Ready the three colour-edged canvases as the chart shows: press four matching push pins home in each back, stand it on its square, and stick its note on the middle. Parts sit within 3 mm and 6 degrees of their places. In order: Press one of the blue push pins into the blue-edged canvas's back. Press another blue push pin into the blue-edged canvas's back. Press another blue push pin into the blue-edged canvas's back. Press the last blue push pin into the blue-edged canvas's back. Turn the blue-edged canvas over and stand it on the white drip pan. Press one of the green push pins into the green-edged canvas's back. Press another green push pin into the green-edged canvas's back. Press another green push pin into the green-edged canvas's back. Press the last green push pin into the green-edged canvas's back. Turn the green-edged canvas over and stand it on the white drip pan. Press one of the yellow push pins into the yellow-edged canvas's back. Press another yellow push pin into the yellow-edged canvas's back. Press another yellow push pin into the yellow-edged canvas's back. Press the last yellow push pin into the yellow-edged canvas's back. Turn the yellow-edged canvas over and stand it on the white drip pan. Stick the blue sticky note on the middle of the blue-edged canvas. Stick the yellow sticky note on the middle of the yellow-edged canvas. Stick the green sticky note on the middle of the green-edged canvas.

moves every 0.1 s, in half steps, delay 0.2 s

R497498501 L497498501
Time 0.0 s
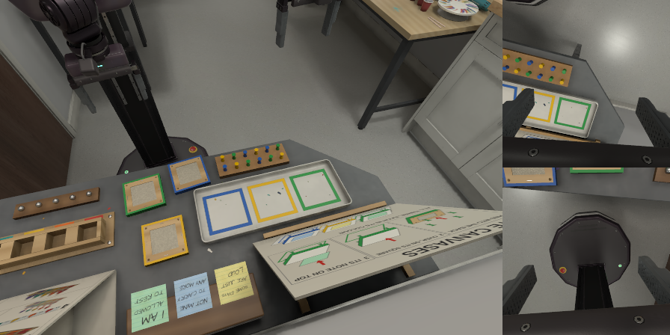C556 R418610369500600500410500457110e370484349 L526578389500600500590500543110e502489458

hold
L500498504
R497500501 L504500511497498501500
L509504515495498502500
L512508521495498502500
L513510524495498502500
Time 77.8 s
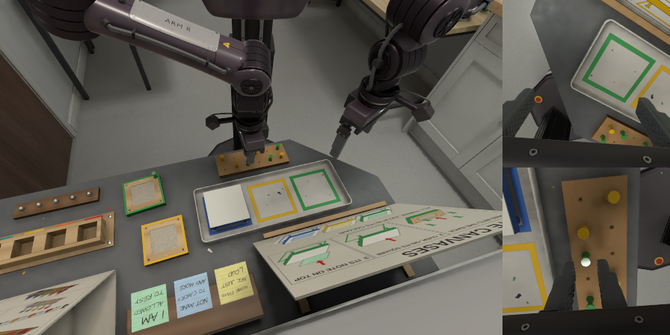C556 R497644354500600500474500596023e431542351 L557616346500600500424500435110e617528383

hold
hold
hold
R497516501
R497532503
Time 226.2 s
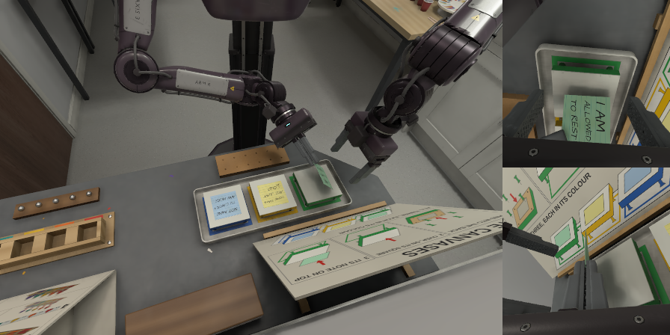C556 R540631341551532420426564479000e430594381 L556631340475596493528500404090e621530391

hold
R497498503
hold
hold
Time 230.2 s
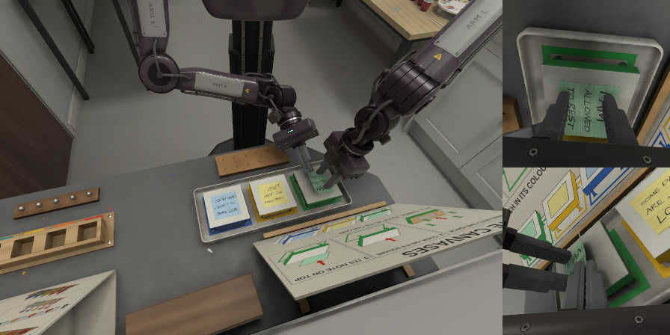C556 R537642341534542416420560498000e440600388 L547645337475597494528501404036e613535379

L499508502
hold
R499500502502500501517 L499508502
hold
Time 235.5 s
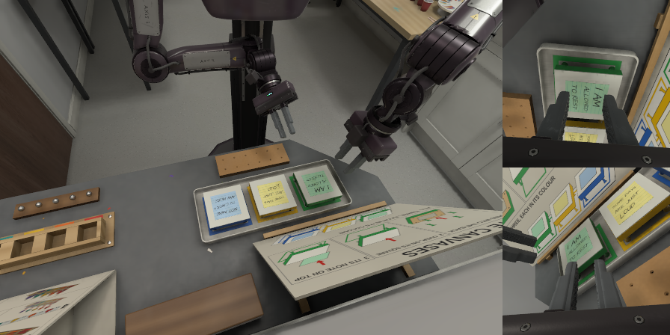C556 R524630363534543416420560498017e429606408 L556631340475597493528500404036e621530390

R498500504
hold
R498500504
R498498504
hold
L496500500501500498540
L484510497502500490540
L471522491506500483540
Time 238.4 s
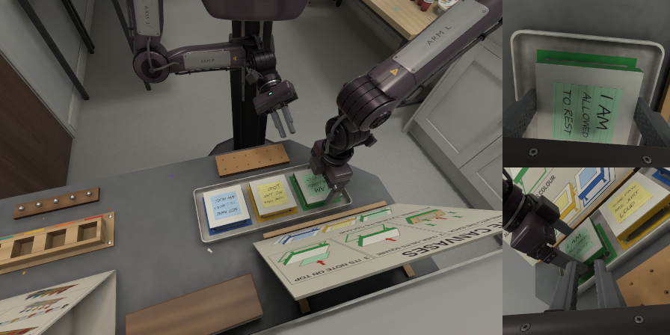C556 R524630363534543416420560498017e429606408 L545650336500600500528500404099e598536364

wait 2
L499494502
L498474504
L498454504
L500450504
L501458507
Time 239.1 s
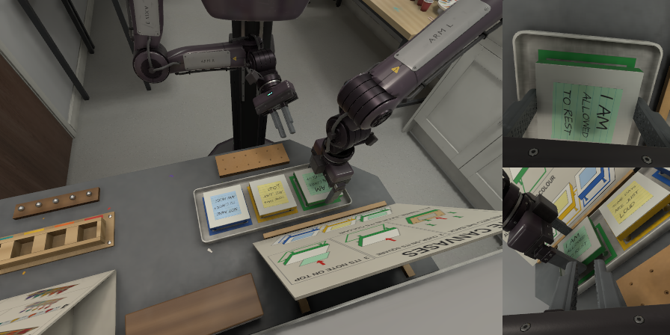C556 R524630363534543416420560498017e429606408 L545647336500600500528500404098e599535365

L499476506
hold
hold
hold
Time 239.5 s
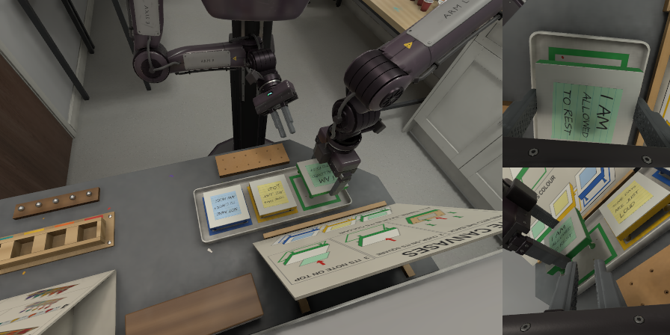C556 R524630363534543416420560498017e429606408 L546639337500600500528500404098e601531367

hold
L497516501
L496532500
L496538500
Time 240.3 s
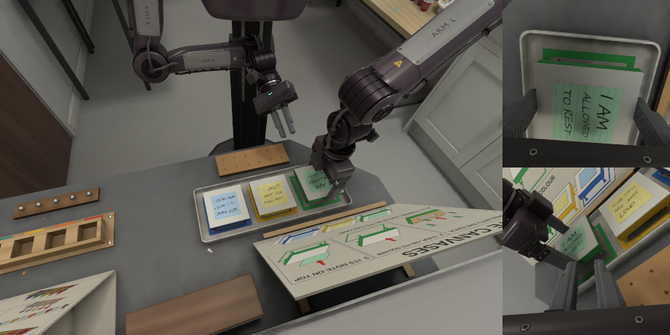C556 R524630363534543416420560498017e429606408 L545647337500600500528500404098e599535365

hold
hold
L499502502500500500512
hold
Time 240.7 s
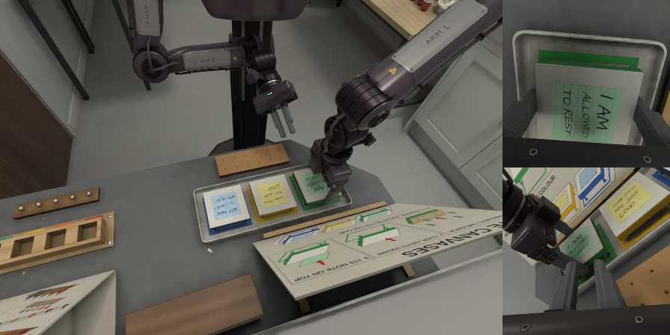C556 R524630363534543416420560498017e429606408 L545650337500600500527500404098e598536364

hold
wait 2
L499498502
R495498502500500500540
R477496494503498508540e476496504
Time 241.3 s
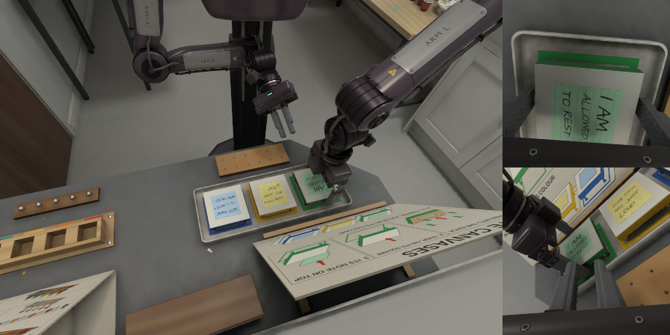C556 R524630363534543416420560498017e429606408 L545650337500600500527500404110e598536364

R455496484506494516540e452492513 L499494502
R433494478509490524540e430486523 L497472501
R420492472511486529540e420476516 L497448503
R417492471511484529540 L498428510
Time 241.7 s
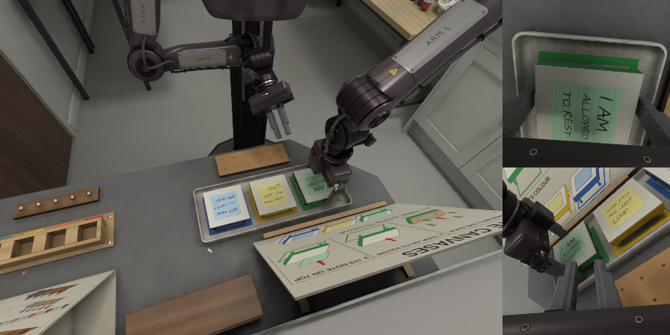C556 R519629361533547418416555498022e424605410 L545650337500600500527500404110e598536364

R417492471511484529540 L498416519
R417490471511484529540 L498408528
R421490471512482527530 L499408537e518454524
R436492477511486520500 L498428532
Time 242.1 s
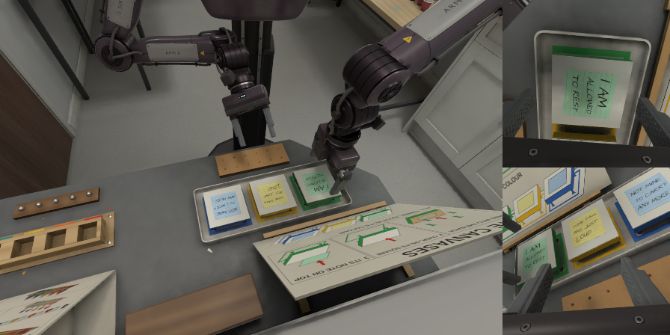C556 R501628355530561427407535492080e406598410 L545635339500600500527500404110e602529368

R453494487507490514500 L498448523
R463496490506490511500 L500458520
R465496491506490511500 L501460518
R465496491506490511500 L501468518
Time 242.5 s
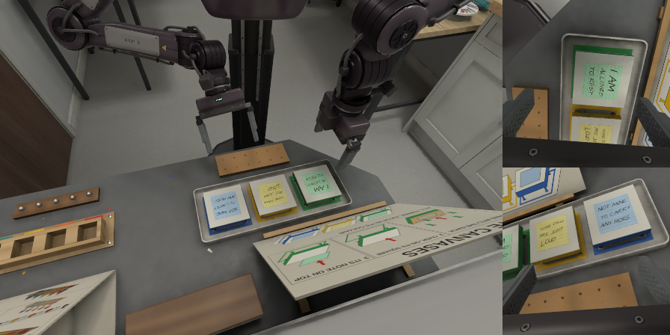C556 R486626349526571435404521483110e388583410 L545619345500600499527500404110e607521373

R466496493508488512500 L499476513
R464498492508488512500 L500480509
R462500492508490512500 L500482509e496482505
R459500488508490512500 L499484508e494478504
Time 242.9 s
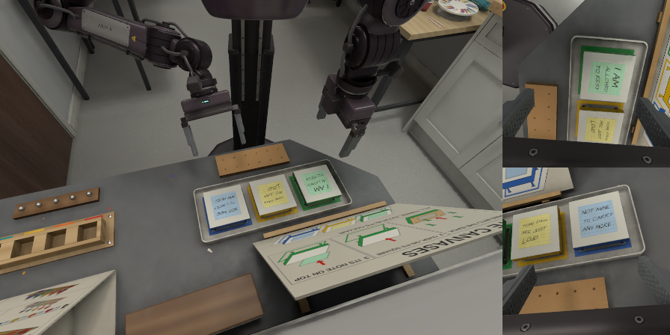C556 R478625346525576440404513477110e382578417 L545612348500600500527500404110e609518376

R446498484509486515500e503500469 L499490506e496490498
R437494480511482518500e494480451
R428494476515480520500e491474452
R421492475517478521500e481454454
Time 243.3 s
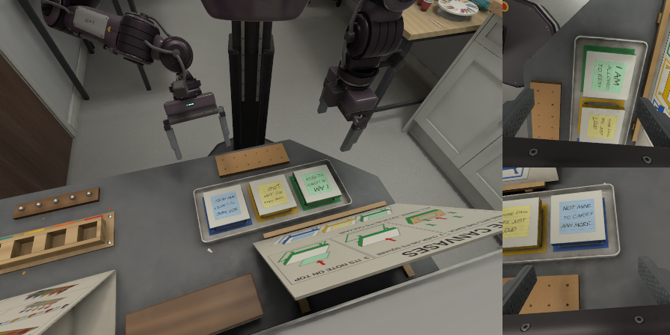C556 R468624343522581446405505469110e383580416 L545609349500600500527500404110e608515377

R418490473517474521500e472432454
R416490473517474521500e471424458
R416490473517474521500e479432464
R418488473516474518500e489442471
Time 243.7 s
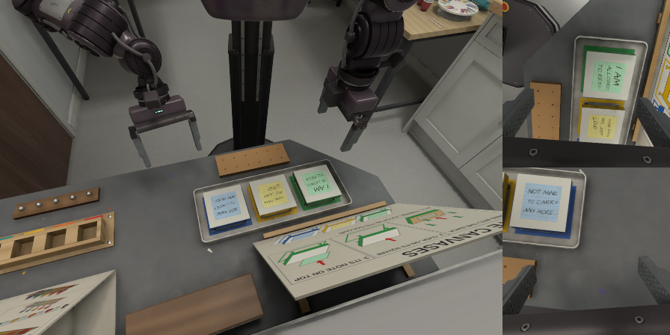C556 R451623337517590460412496453110e378569407 L545609349500600500527500404110e609515377

R418488473517474516500e491450476
R418488473518474515500e500462471
R422488473518474515500e504468467
R429490477517474512500e506460463
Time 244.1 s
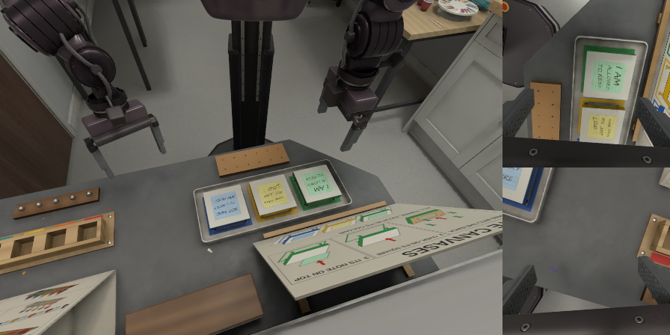C556 R432621331511596475424491435110e374554402 L545609349500600500527500404110e609515377

R431488477517476512500e507450461
R431486477515478511500e508444462
R435488479514478508500e512444459
R447490482512484508500e514454465
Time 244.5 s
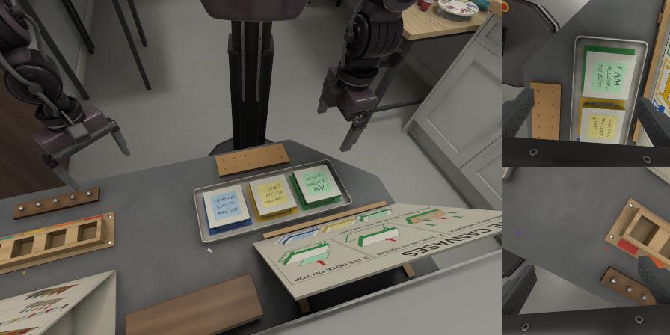C556 R415619326505599490439495421110e374545395 L545609349500600500527500404110e609515377

R463490490508490506500e513472475
R482494496503494503500e507488485
hold
hold
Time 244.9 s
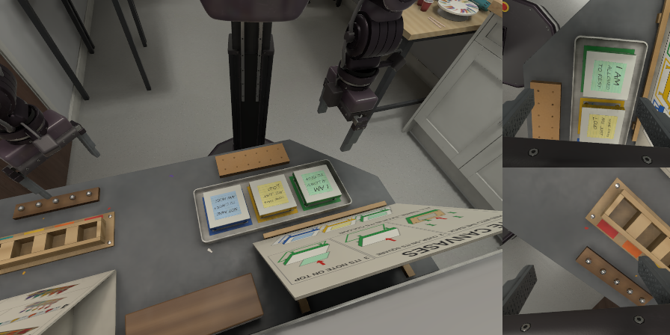C556 R403616322501600500450500413110e376535389 L545609349500600500527500404110e609515377

hold
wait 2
R504498502
R505498502 L504500502
hold
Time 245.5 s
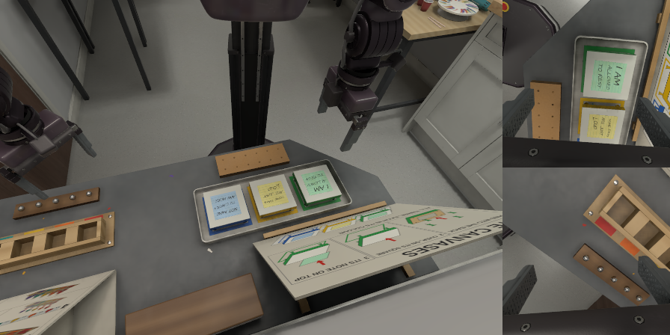C556 R402616321501600500451500413110e376535389 L545609349500600500527500404110e609515377

hold
L501500503
hold
hold
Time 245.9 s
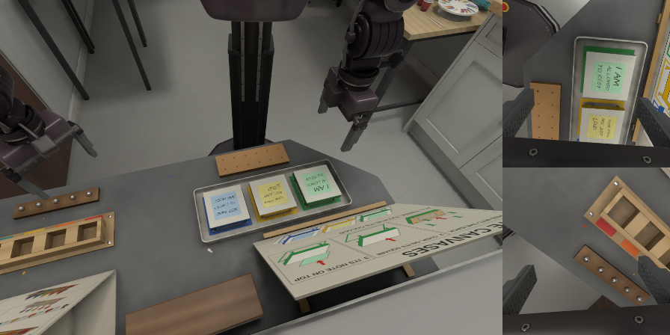C556 R403616321500600500451500413110e376535389 L545609349500600500527500404110e609515377

hold
hold
hold
hold
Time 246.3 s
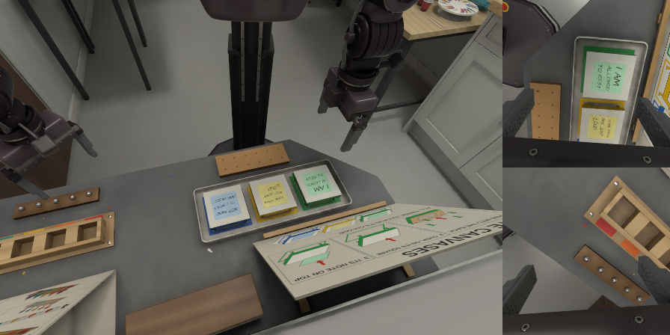C556 R403616321501600500451500413110e376535389 L545609349500600500527500404110e609515377

hold
hold
hold
hold
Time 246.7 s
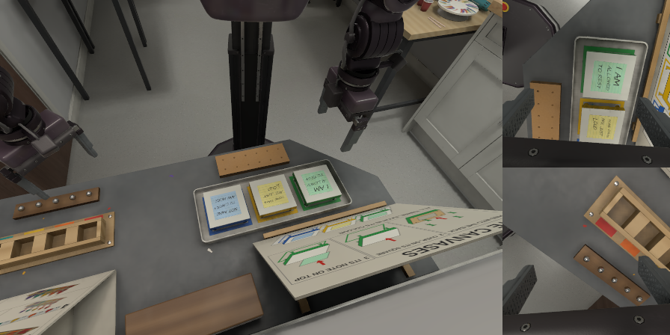C556 R403616321501600500451500413110e376535389 L545609349500600500527500404110e609515377

done
